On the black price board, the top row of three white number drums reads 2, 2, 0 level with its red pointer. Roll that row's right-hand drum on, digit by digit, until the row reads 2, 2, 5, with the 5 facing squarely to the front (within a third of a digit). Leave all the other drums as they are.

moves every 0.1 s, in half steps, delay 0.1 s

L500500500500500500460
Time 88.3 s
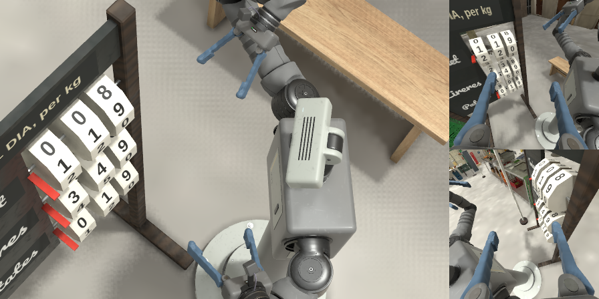C567 R529911469442553438431510572124e539939557 L529910369463540584592523530124e531961291

L486506511499496497460
L463514529496492494460
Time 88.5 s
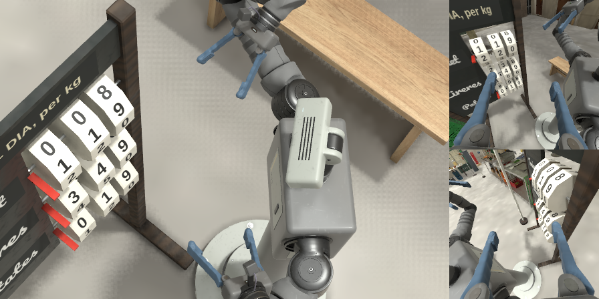C567 R529911469442553438431510572124e539939557 L529910369463540584592523530124e531961291

L436526554494484489500
L415536576493478486500
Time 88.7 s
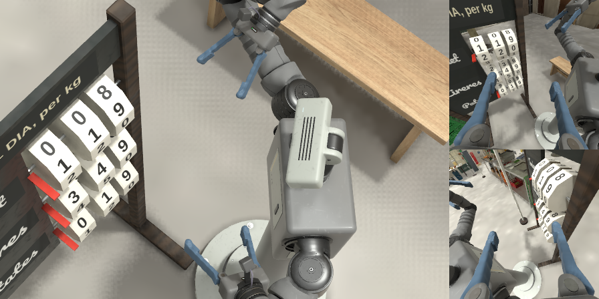C567 R529911469442553438431510572124e539939557 L526912371462542582592522532122e531961291

L409544595492474483460e453484545
L408550606493472481460e444478556
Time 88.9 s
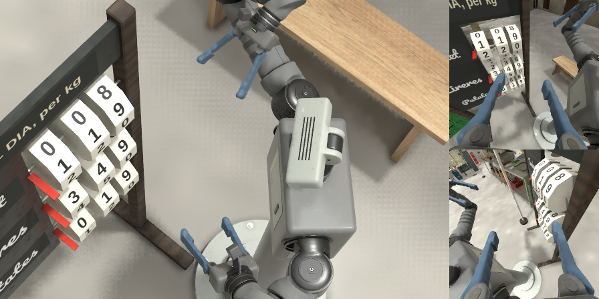C567 R529911469442553438432510572124e539939557 L519914377459545579591519537076e529960293

L412552616493472481460e439472567
L419552621493472481460e438464573
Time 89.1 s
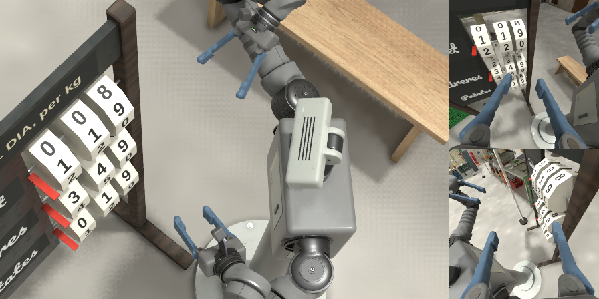C567 R529911469442553438432510572124e539939557 L512918386455550575589515543044e524958297

L424552624490472482466e439458582
L430550626490472482500e440454589
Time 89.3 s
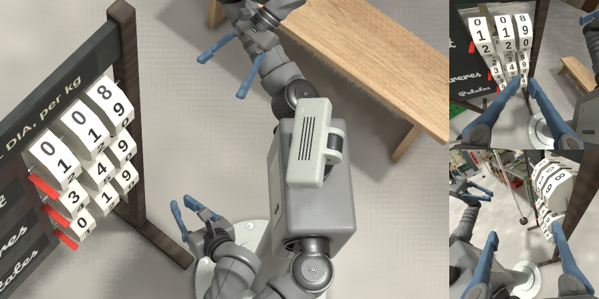C567 R529911469442553438432510572124e539939557 L506922395453554570586511549011e520956303

L431550629490470482500e442452599
L433548630492470483500e446452605
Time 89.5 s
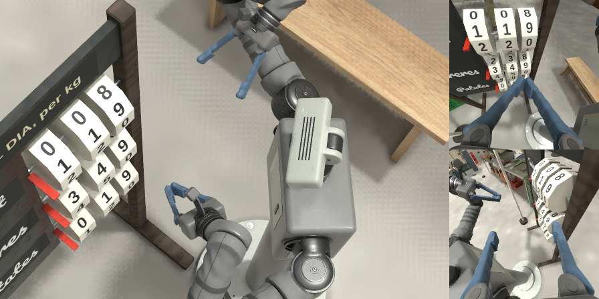C567 R529911469442553438432510572124e539939557 L500926405451558565583508555000e515952310

L432546632492470483500e451454614
L430542631492472483500e455456618
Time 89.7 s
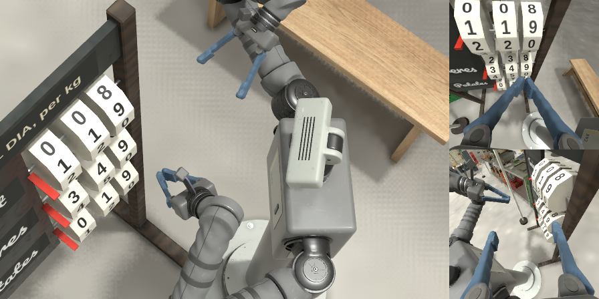C567 R529911469442553438432510572124e539939557 L495930415449563559578506562000e511948318

L428540630493472481500e461456625
L425536628493472481500
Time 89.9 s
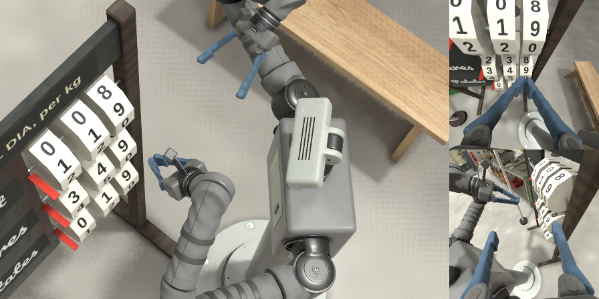C567 R529911469442553438432510572124e539939557 L490933426448567553574504567000e507945327

L429528613492474483500e484450609
L437520590494478489500e494454587
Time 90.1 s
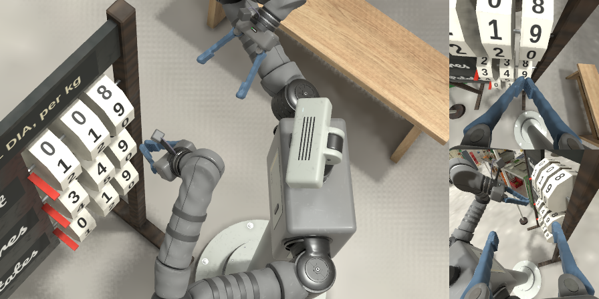C567 R529911469442553438432510572124e539939557 L484936436448571548569501573000e504941337

L455512561497484492500
hold
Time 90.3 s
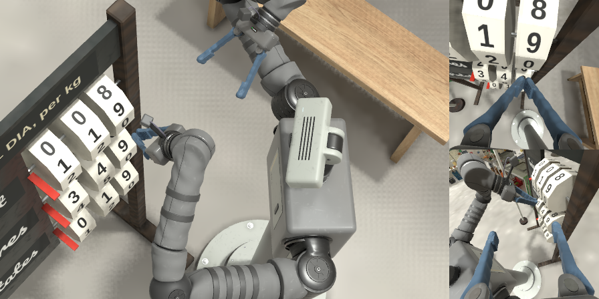C567 R529911469442553438432510572124e539939557 L479938443448574543564501577000e503937345

hold
hold
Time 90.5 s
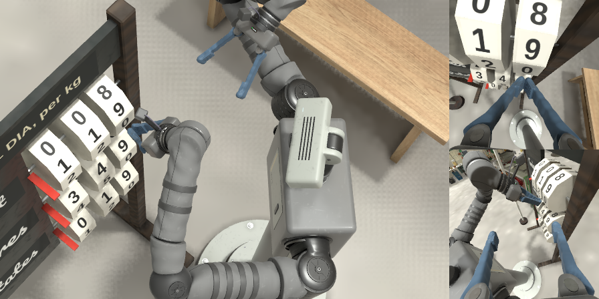C567 R529911469442553438432510572124e539939557 L477938445448574542562500578000e503935348

hold
L496500505
L479498517
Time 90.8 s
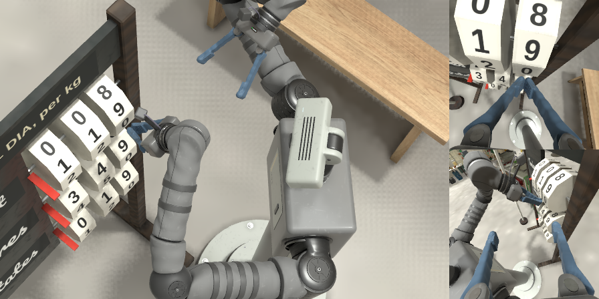C567 R529911469442553438431510572124e539939557 L477938446448574542562500578000e503935349

L462492531
L459470532
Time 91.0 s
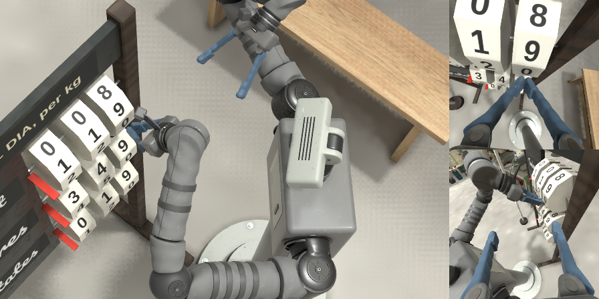C567 R529911469442553438431510572124e539939557 L476938446448574542562500578000e503935349

L469448525
L470430522
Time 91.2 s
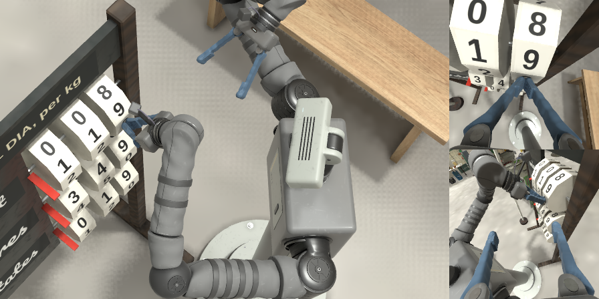C567 R529911469442553438432510572124e539939557 L473937449448575542562499578000e503934352

L467432525
L480442515
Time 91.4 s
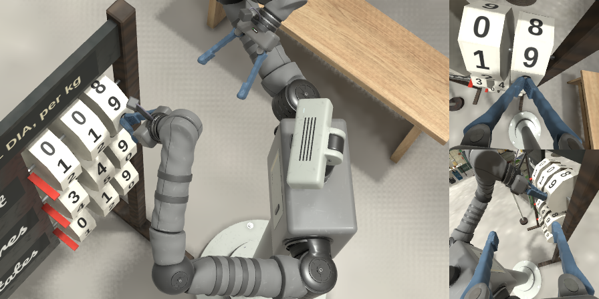C567 R529911469442553438431510572124e539939557 L472931450448574542562500578000e504930354

L503462499
L530498476
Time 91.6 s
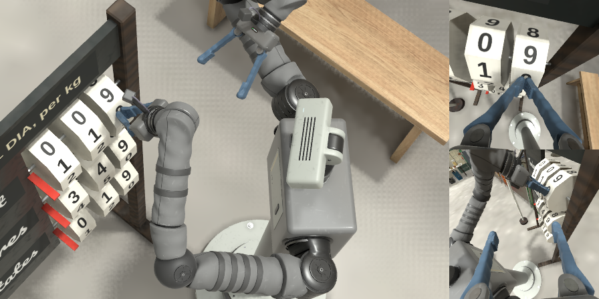C567 R529911469442553438432510572124e539939557 L470926451448574542562500578000e506926356

L548534462e493528457
L538572469e483554459
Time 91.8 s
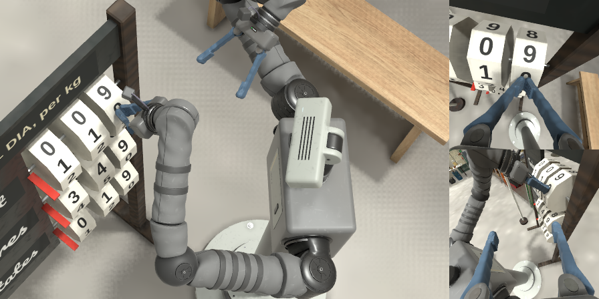C567 R529911469442553438432510572124e539939557 L471924451448574542562500578000e506925356

L515592487e477568472
L490574508
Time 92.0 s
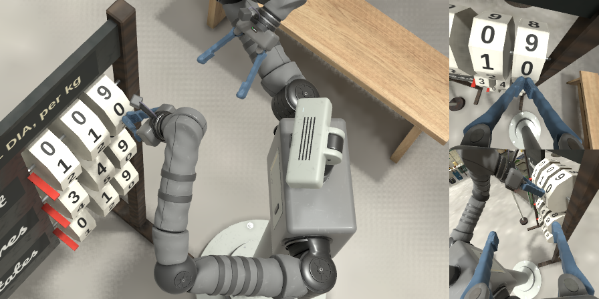C567 R529911469442552438431510572124e539939557 L475929447447574542562500578000e505928352

L473538521
L471490524
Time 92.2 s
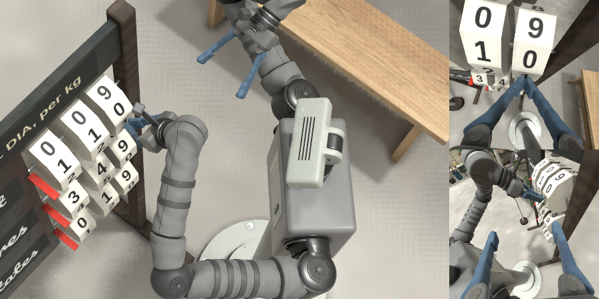C567 R529911469442552438431510572124e539939557 L475936447447574542562500578000e504934350

L476454520
L470432522
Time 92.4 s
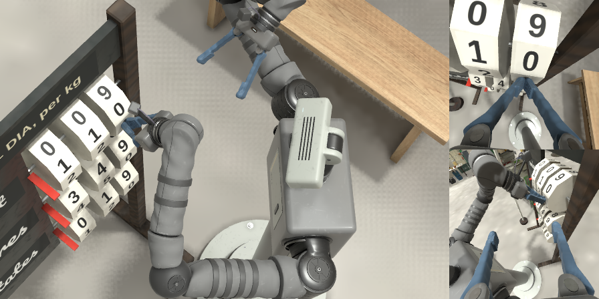C567 R529911469442553438431510572124e539939557 L473937449448574542562500578000e503934352

L467432525
L480442515
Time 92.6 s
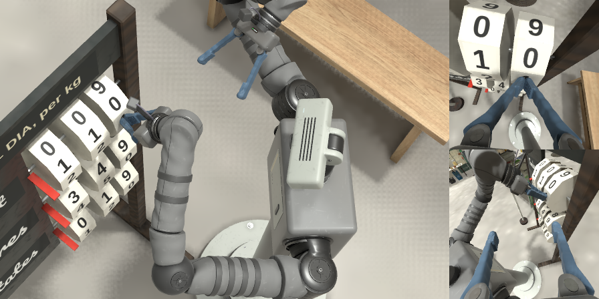C567 R529911469442553438431510572124e539939557 L472931450448574542562500578000e504930354

L503460499
L530498478
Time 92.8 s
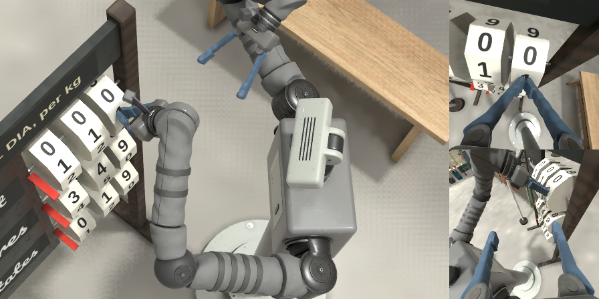C567 R529911469442553438432510572124e539939557 L470926451448574542562500578000e506926356

L548534462e492526459
L538572469e483554459
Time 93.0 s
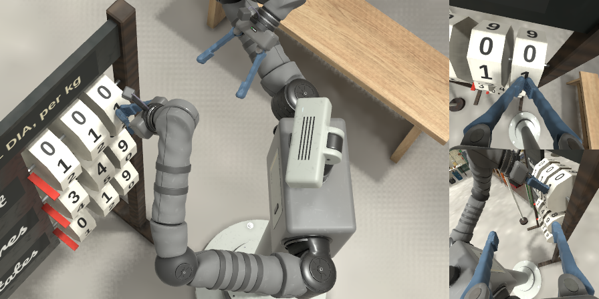C567 R529911469442553438432510572124e539939557 L471924451448574542562500578000e506925356

L515592487e477566472
L490572508e482552496
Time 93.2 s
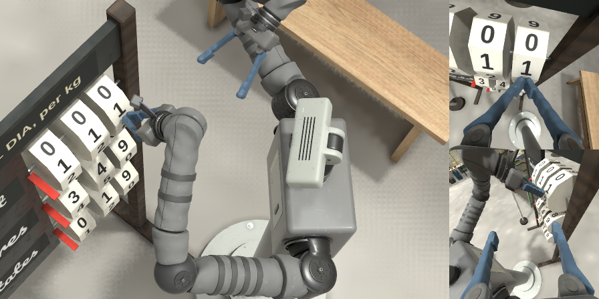C567 R529911469442552438431510572124e539939557 L475929447447574542562500578000e505929352

L473536521e488526517
L470490524
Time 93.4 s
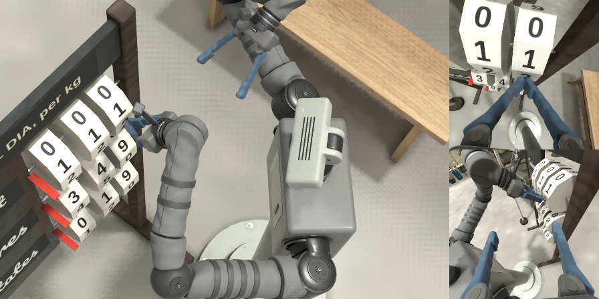C567 R529911469442552438431510572124e539939557 L475936447447574542562500578000e504934350

L476454520
L470434522
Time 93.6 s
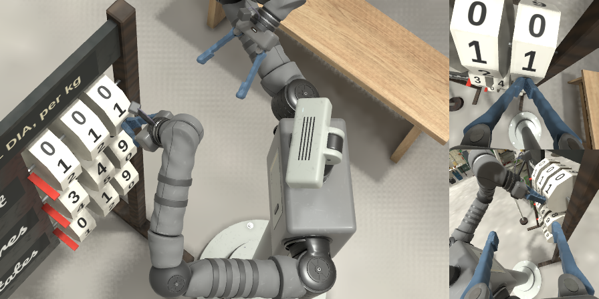C567 R529911469442553438431510572124e539939557 L473937449448574542562500578000e503934352

L467432525
L480442515
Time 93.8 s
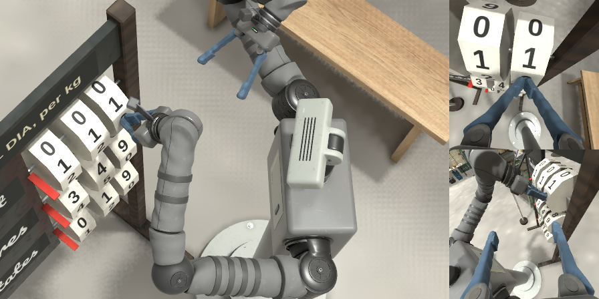C567 R529911469442553438431510572124e539939557 L472931450448574542562500578000e504931354

L501460498
L528498477
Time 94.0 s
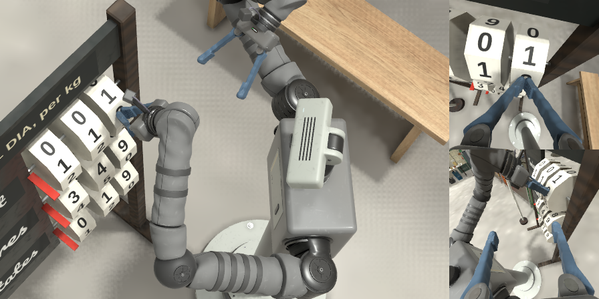C567 R529911469442553438432510572124e539939557 L470926451448574542562500578000e506927356

L548534462
L538572469e484552458
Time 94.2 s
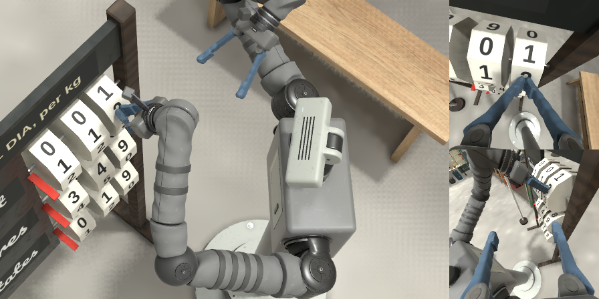C567 R529911469442553438432510572124e539939557 L471924451448574542562500578000e506925356

L517592486e479566473
L490572508e481554498
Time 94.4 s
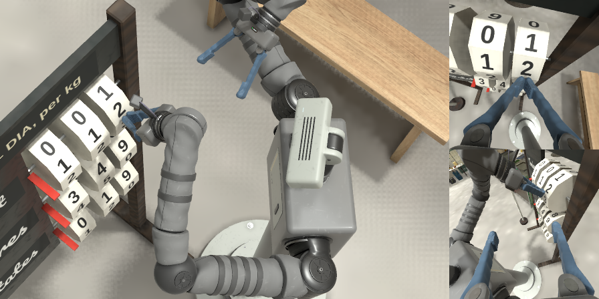C567 R529911469442552438431510572124e539939557 L475929447447574542562500578000e505928352

L472536523
L471490524
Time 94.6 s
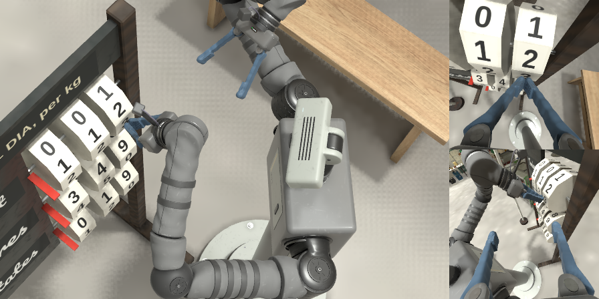C567 R529911469442552438431510572124e539939557 L475936447447574542562500578000e504934350

L476454520
L470434522
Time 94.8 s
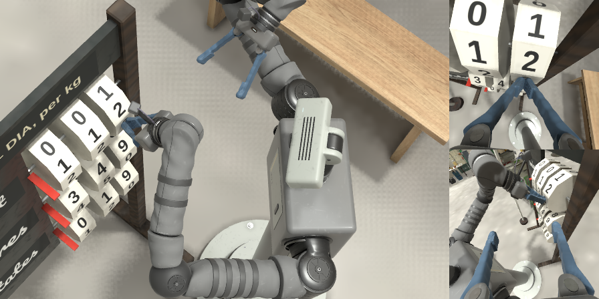C567 R529911469442553438431510572124e539939557 L473937449448574542562500578000e503934352

L467432525
L480442515
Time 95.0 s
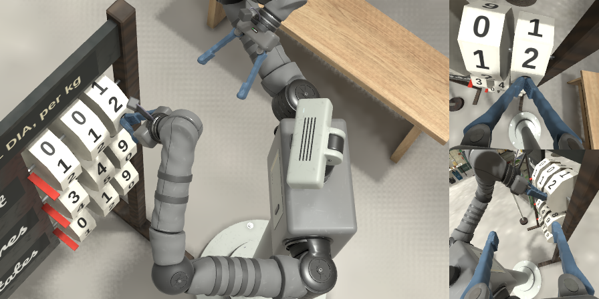C567 R529911469442553438431510572124e539939557 L472931450448574542562500578000e504930354

L501460498
L528498477
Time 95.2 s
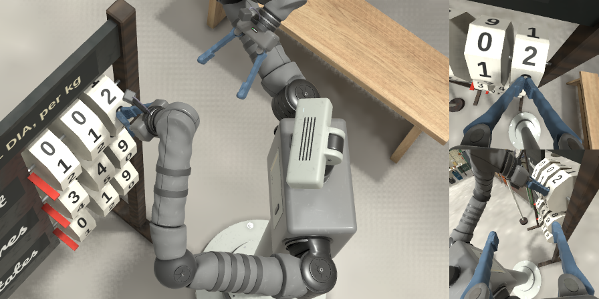C567 R529911469442553438432510572124e539939557 L470926451448574542562500578000e506927356

L548532462e493526457
L538572469e483554459
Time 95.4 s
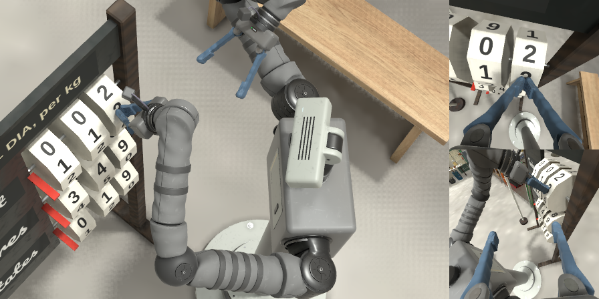C567 R529911469442553438432510572124e539939557 L471924451448574542562500578000e506925356

L518592484
L506574496
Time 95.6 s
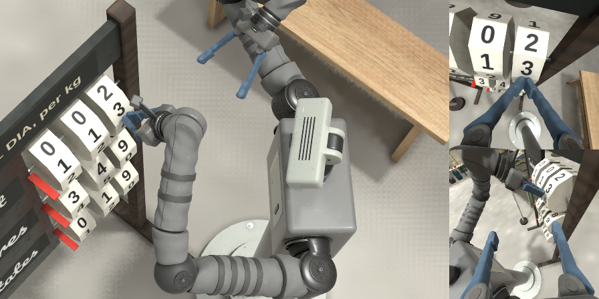C567 R529911469442552438431510572124e539939557 L475929447447574542562500578000e505929352

hold
hold
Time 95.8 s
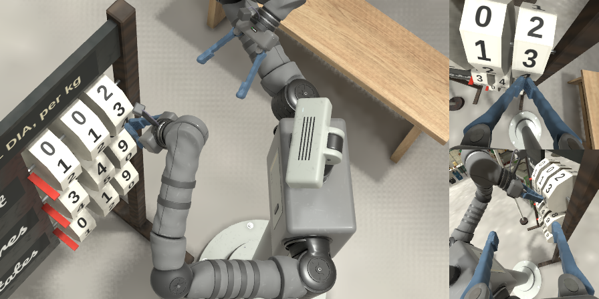C567 R529911469442552438431510572124e539939557 L475936447447574542562500578000e504934350

L500506500
hold
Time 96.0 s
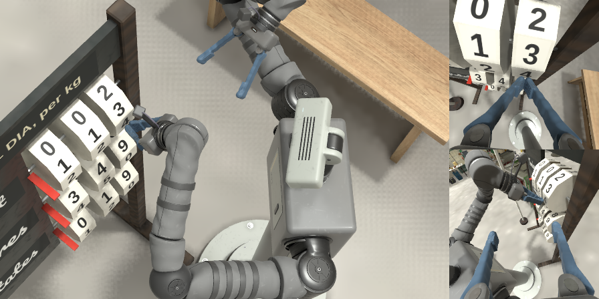C567 R529911469442553438431510572124e539939557 L476938447447574542562500578000e503935350

hold
L483498512498500499500
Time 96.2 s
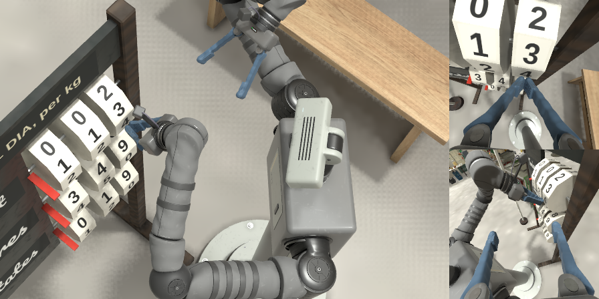C567 R529911469442553438431510572124e539939557 L475938447448574542562500578000e503935350

L472494523
L469472525
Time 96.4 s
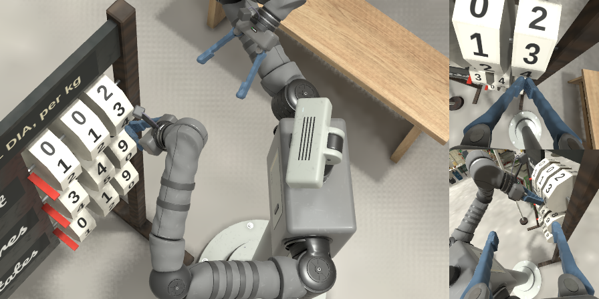C567 R529911469442553438431510572124e539939557 L475938447448574542562500578000e503935350

L476450520
L470430522
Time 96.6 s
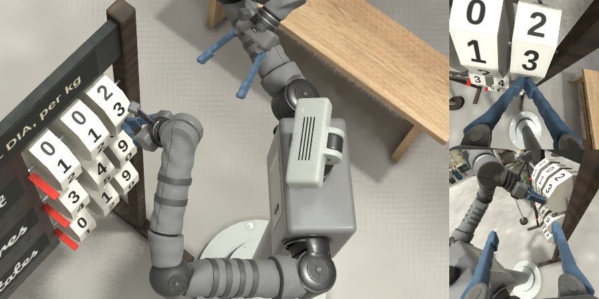C567 R529911469442553438431510572124e539939557 L473937449448575541562500578000e503934352

L467432525
L481442513
